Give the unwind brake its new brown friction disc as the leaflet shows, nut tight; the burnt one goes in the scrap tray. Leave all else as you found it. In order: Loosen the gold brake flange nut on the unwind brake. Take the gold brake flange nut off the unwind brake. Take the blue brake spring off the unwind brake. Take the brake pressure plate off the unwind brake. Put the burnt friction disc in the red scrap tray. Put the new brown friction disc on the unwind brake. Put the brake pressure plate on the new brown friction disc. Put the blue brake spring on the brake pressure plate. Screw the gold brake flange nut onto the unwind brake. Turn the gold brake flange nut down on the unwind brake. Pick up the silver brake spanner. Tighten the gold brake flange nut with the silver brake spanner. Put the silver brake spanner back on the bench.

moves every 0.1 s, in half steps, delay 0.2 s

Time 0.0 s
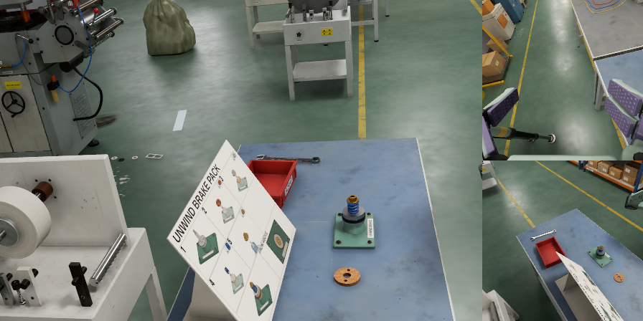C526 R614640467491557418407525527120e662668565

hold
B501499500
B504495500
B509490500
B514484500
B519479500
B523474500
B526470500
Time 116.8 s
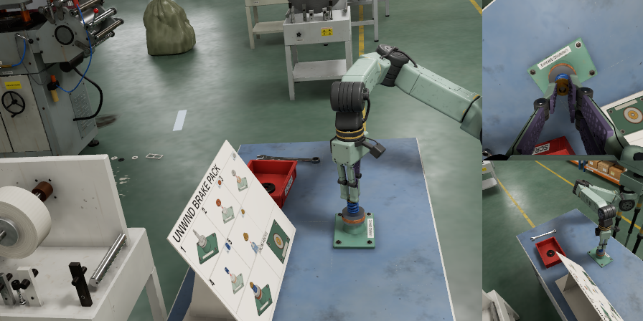C526 R546676546500600500420500440017e586627626

R500500500500616500500e500500500
R502500501500616500500e503496499
R502500501500618500500e500500500
R502500501500616500500e497506501
R502500501500614500500e499502502
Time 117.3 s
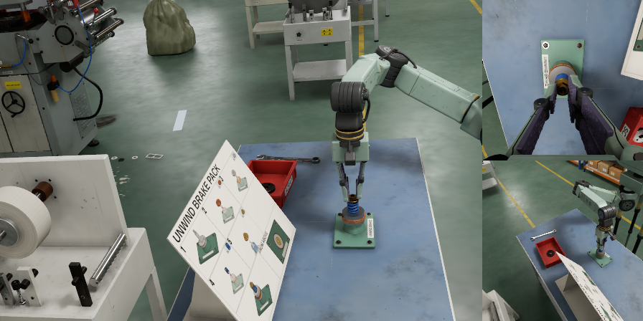C526 R546676546500600500408500540017e586627626

R502500501500616500500e500500500
R502500501500616500500e503494499
R502500501498614499500e502500501
R502500501500616500500e502498501
R502500501500618500500e497506501
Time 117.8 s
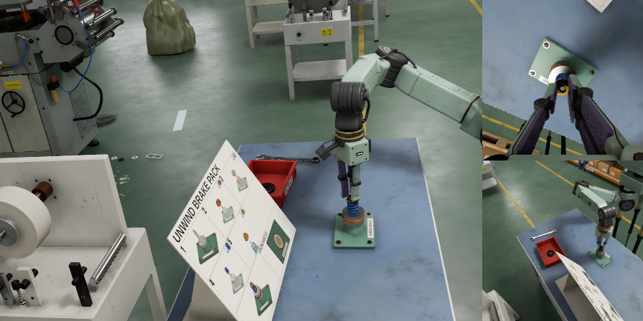C526 R546676546500600500498500600017e586627626

R502500501500616500500e502496501
R502500501500614500500e498502499
R503500499500606500500e502498501
R500500500498590499500
R501500498498552499500
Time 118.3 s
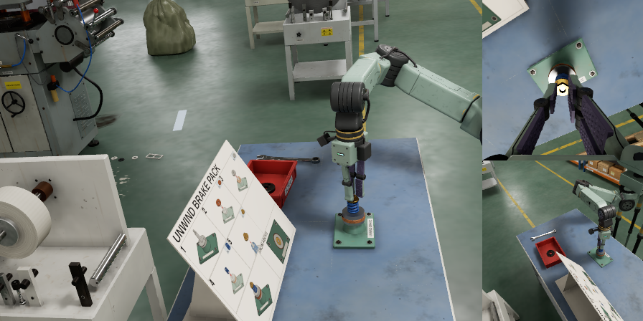C526 R546676546500600500579500561017e586627626

R500500500500520500500
hold
hold
R501500498500500500510
hold
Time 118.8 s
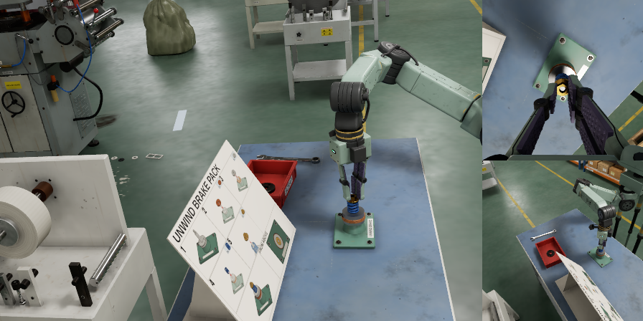C526 R546676546500600500595500533017e587625626

hold
hold
R500498500500494500500
R499498502500466500500
R500500500500432500500
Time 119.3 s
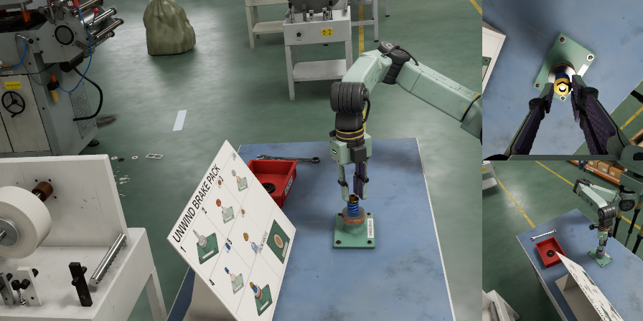C526 R546676546500600500594500534027e587625626

R500502500500404500500
R500500500500392500500e478546500
R500500500500384500500
R500502500500382500500e487524498
R500502500502382501500e495508497
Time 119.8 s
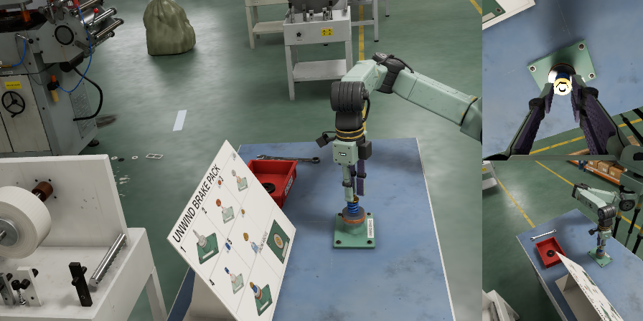C526 R546676546500600500529500596027e583634626

R500500500500384500500e496506498
R500500500500384500500e500502500
R500498500500382500500e500500500
R500498500500382500500e501494498
R500500500500384500500e500500500
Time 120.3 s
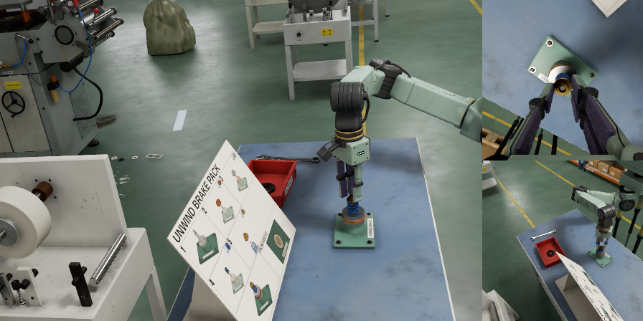C526 R546676546500600500440500580027e582636626

R500502500500384500500e502496501
R500500500500384500500
R500500500500384500500e500500500
R500500500500384500500e500502500
R500500500500382500500e504490500
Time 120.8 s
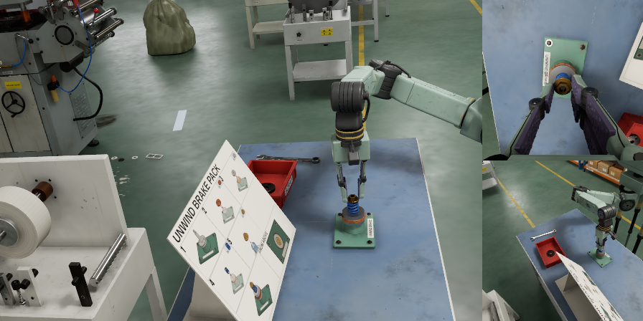C526 R546676546500600500401500488027e582636626

R500500500500382500500e500500500
R500500500500384500500e504492502
R500500500500382500500
R500500500500384500500e500500500
R500502500500386500500e500500500
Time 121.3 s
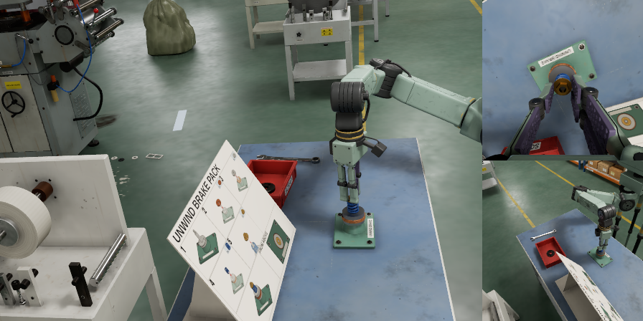C526 R546676546500600500462500407027e582636626

R500498500500386500500e503492499
R500498500500384500500e502498501
R500500500500394500500
R500500500500412500500
R500502500500446500500
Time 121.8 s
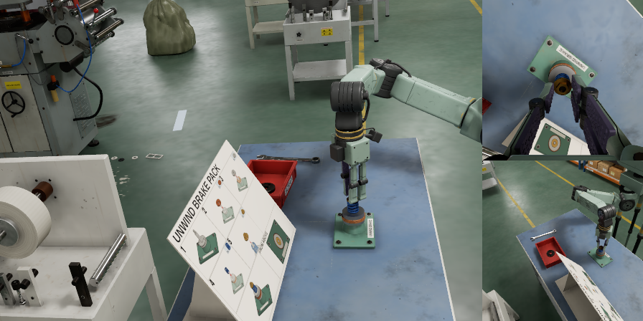C526 R546676546500600500558500418027e582637626

hold
hold
R500498500500500500485
hold
R500500500
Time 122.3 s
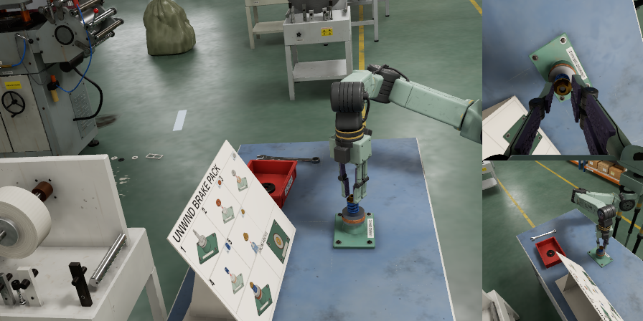C526 R546676546500600500575500434026e581639626

hold
hold
hold
R500500500500506500492
R500500500500534500500
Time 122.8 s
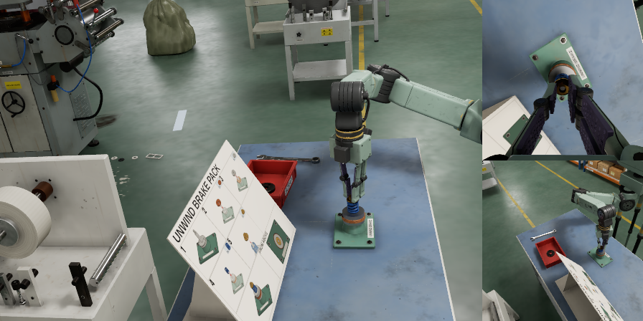C526 R546676546500600500576500434017e581639626

R500500500500568500500
R500500500500594500500
R500500500500610500500
R500500500500614500500e521450497
R500500500500616500500
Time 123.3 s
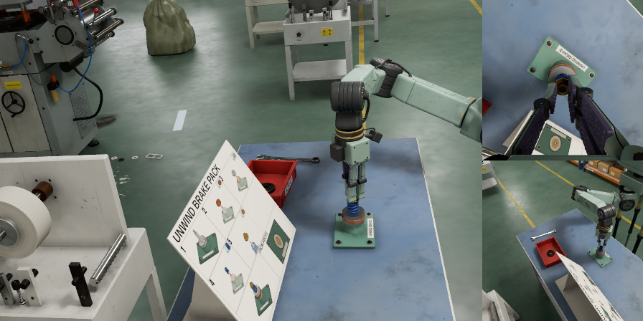C526 R546676546500600500513500401016e584633626

R500500500500618500500e512476499
R500500500500616500500e501496498
R500500500500614500500e496506498
R500500500500616500500e501498498
R500500500501616498500e498502499
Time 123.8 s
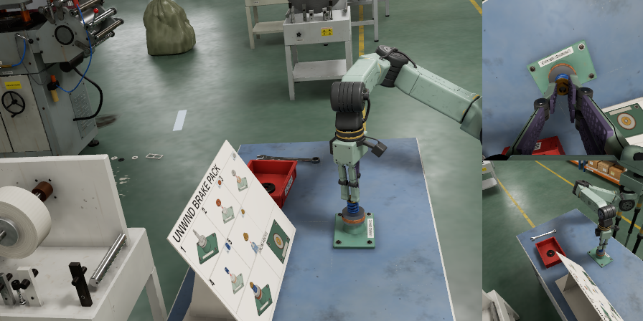C526 R546676546500600500427500432016e586627626

R500500500500618500500e501494498
R500500500500616500500e500500500
R500500500500614500500e497506501
R502500501500616500500e499502502
R502500501500616500500e500500500
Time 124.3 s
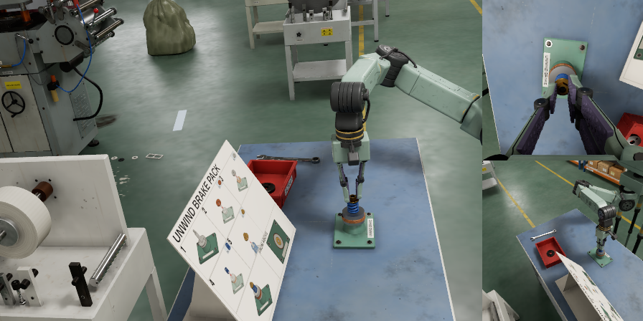C526 R546676546500600500405500530016e586628626

R502500501500616500500e502498501
R502500501500616500500e497508501
R502500501500616500500e502496501
R502500501500618500500e498502499
R502500501500616500500e503494499
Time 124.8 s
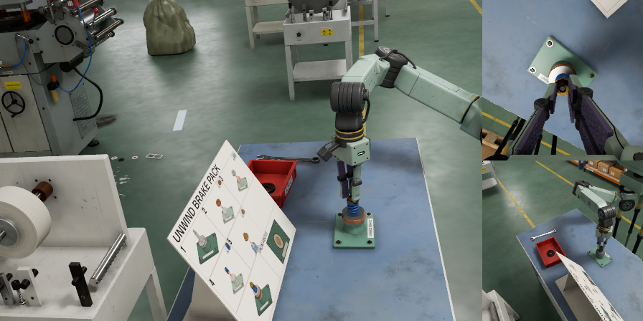C526 R546677546500600500478500597016e586628626

R502500501498616499500e500502500
R502500501498614499500e504494500
R502500501500614500500e499502502
R503500499500604500500e500498500
R503500499500588500500e500498500
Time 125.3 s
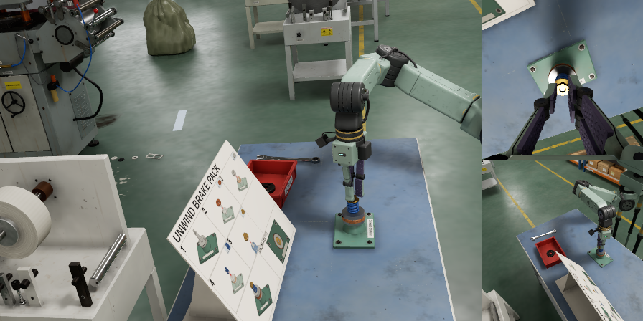C526 R546677546500600500573500569016e586627626

R501500498500554500500
R500500500498522499500
hold
hold
R501500498500498500510
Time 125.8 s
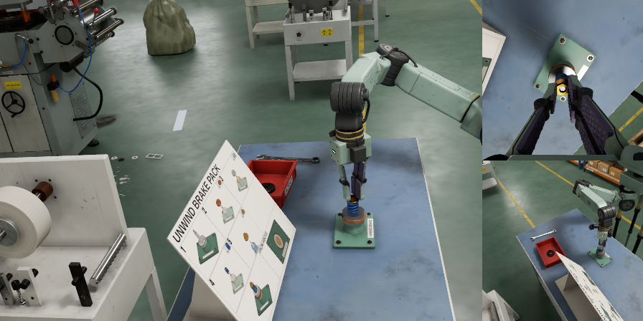C526 R546677546500600500595500532016e587626626

hold
R501500498500500500500
hold
R499500502500494500500
R499500502500464500500
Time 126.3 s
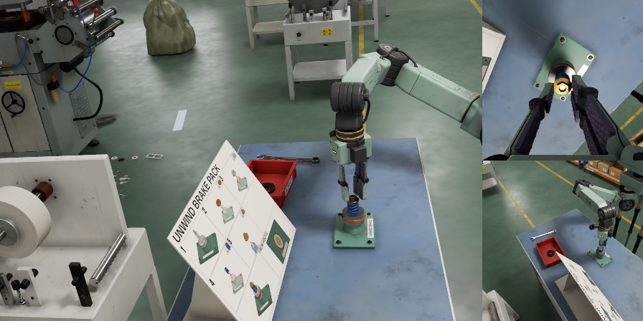C526 R546677546500600500595500532027e587626626

R500500500500432500500e486532502
R501502498500408500500
R500502500500396500500
R500500500500392500500
R500500500500392500500e492514498
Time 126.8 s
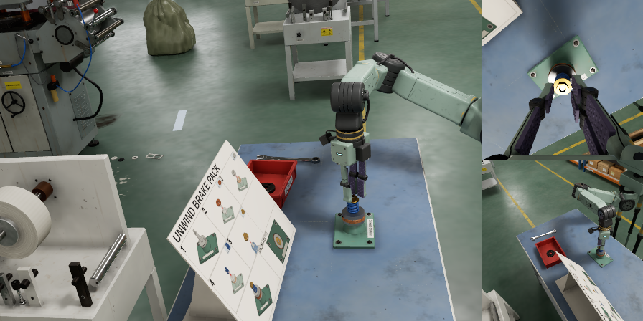C526 R546677546500600500558500581026e583634626

R500500500500388500500
R500500500502390501500e503492499
R500500500500390500500e501496498
R500500500500390500500e503492499
R500500500500390500500e500500500
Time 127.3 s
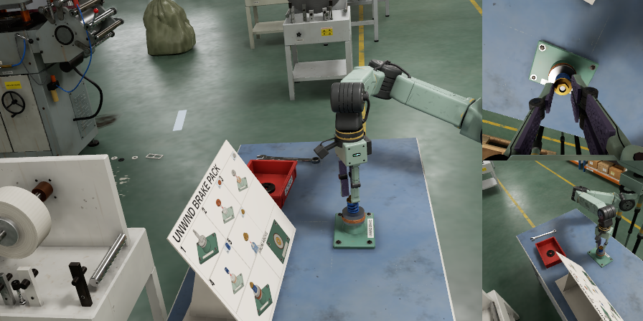C526 R546677546500600500464500593026e582636626

R500500500500390500500e498504499
R501500498500390500500e500500500
R500500500500392500500
R500500500500392500500e502496501
R500500500500390500500e500500500
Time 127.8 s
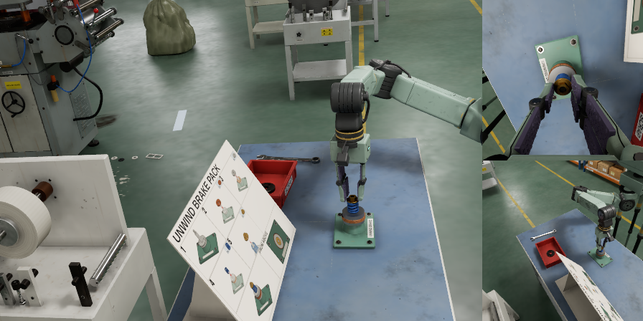C526 R546677546500600500402500522026e582636626

R500498500500392500500e504490500
R500500500500388500500e500502500
R500500500500390500500e502498501
R500502500500392500500e500500500
R500500500500398500500
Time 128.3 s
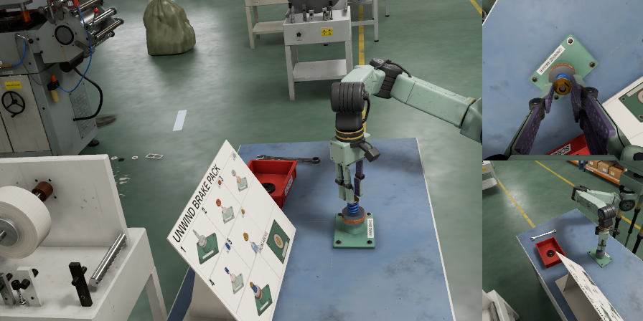C526 R546677546500600500436500423026e582636626

R500500500500414500500e502496501
R500500500500446500500e508482502
hold
hold
R499500502500500500474
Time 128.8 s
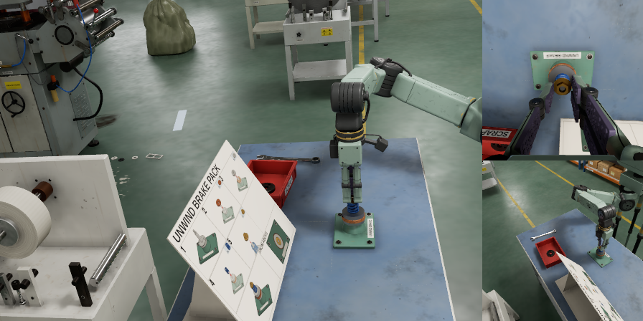C526 R546677546500600500481500402026e583634626

R500500500
R500500500
hold
hold
hold
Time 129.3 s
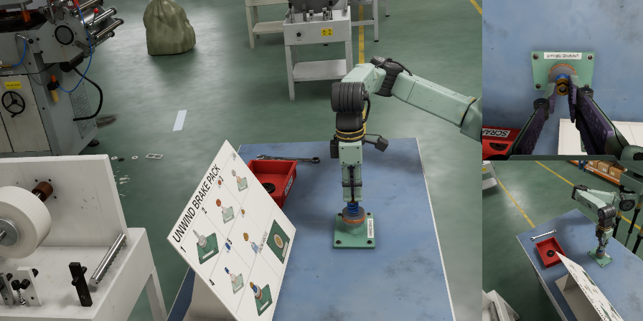C526 R546677546500600500482500402017e583634626

hold
hold
hold
hold
R500500500500536500500
R500500500500572500500
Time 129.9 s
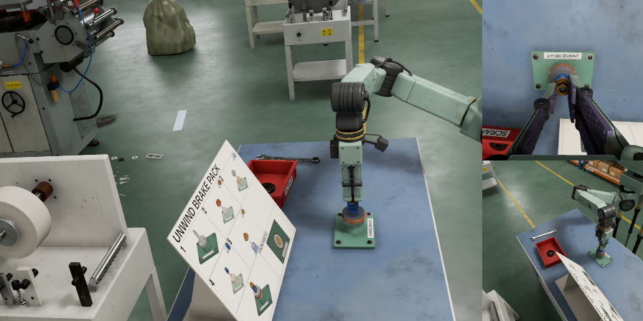C526 R546677546500600500482500402016e583634626

R500500500500594500500
R500500500500602500500
R500500500500608500500e509482500
R500500500500608500500e506490501
R499500502500606500500e498504499
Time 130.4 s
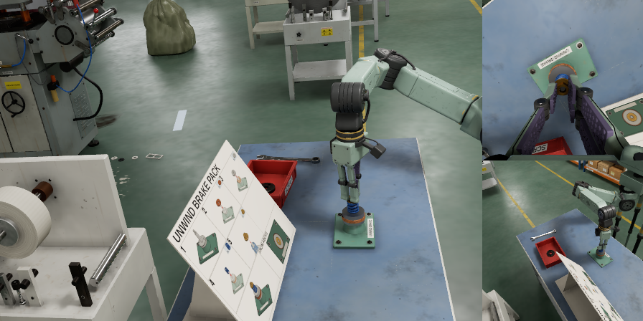C526 R546677546500600500422500437016e586627626

R500500500500606500500e502498501
R499500502500606500500e497506501
R502500501500606500500e502498501
R502500501500606500500e497506501
R502500501500604500500e502498501
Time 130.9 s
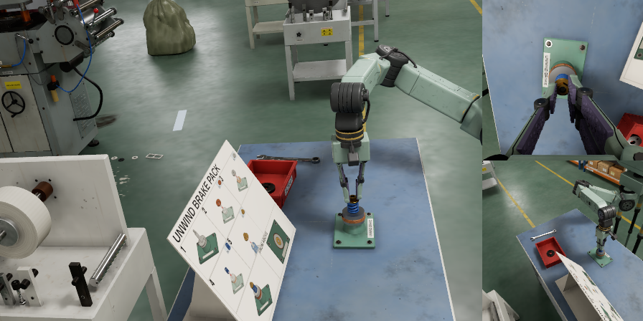C526 R546677546500600500404500528016e586627626

R502500501500604500500e497506501
R502500501500606500500e502498501
R502500501500608500500e497506501
R502500501500606500500e502498501
R502500501500608500500e500500500
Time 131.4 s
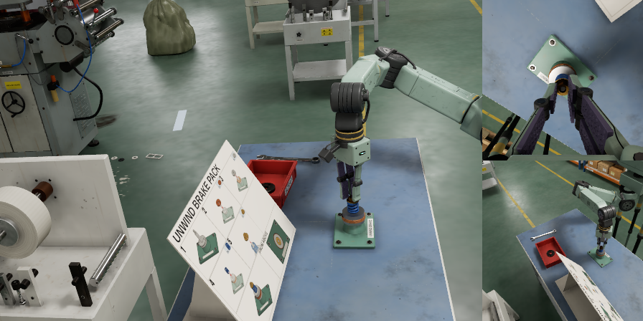C526 R545677546499600500476500597016e586628626

R502500501500606500500e503496499
R502500501500598500500e502498501
R502500501498590499500e497506501
R502500501498578499500
R503500499500564500500e504490500
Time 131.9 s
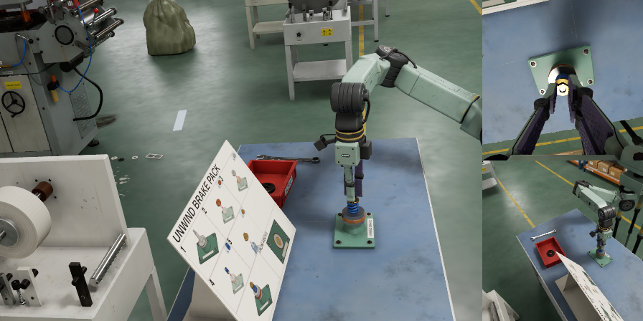C526 R545677546499600500556500583016e586628626

R503500499500550500500e498502499
R503500499500542500500e493516501
R501500498498538499500
R501500498498538499500
R501500498500528500500
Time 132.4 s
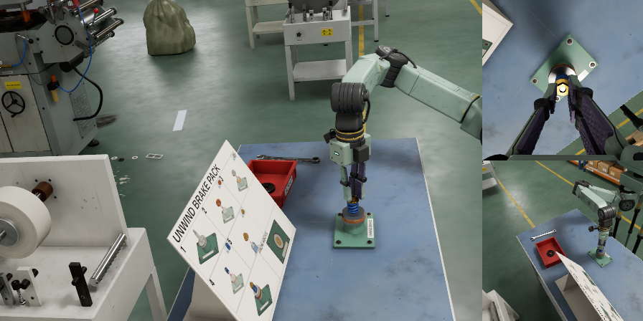C526 R546677546500600500591500543016e586628626

R500500500500492500500
hold
hold
hold
hold
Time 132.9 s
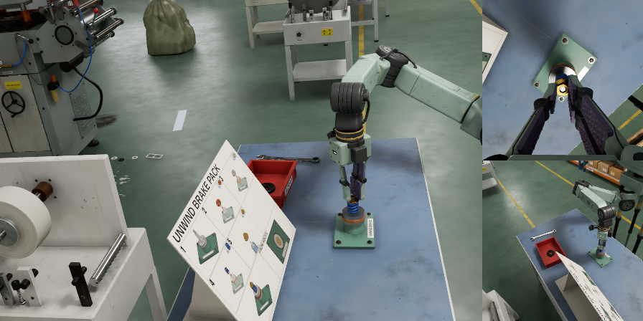C526 R545677546500600500592500539016e586627626

R501500498500498500514
hold
hold
hold
hold
hold
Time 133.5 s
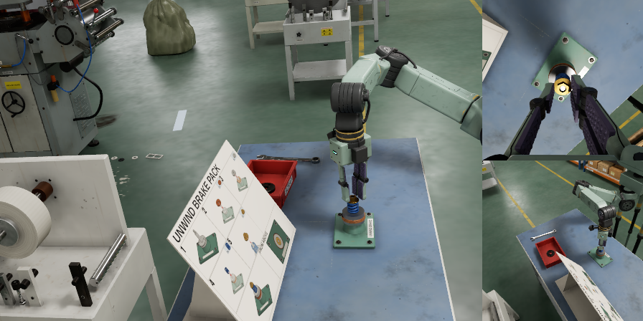C526 R546677546500600500592500540031e586627626

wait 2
R500480504499496502500
R498464513499486506508
R492462540501464516500
R486478566503444526500
R482492580508434530500
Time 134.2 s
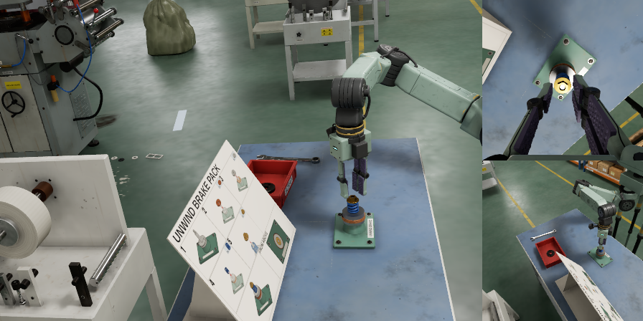C526 R545672548496600499588504547034e589627629

R483500583513428533500e556548569
R484506579520426532500
R485510577526424528500
R484510574533422523500
R485508577541418517500
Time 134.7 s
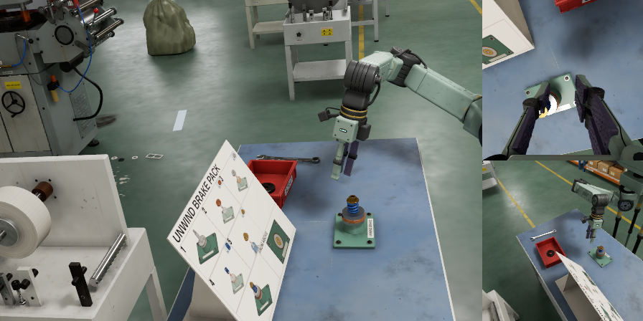C526 R541671568469595499542514590038e603638646

R487508578545416508500
R487510578547416500500
R486512580547416494500
R487510578548416492500
R487510578549412490500
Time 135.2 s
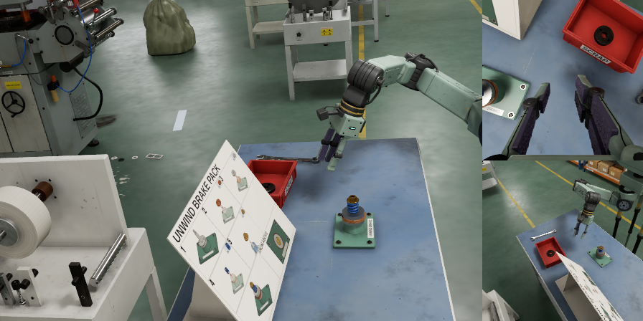C526 R537674588459591505468481593038e616644654

R488510576547412489500
R486510580548412488500
R486508580546412487500
R487510578545412484500
R486510580544414481500e521508508
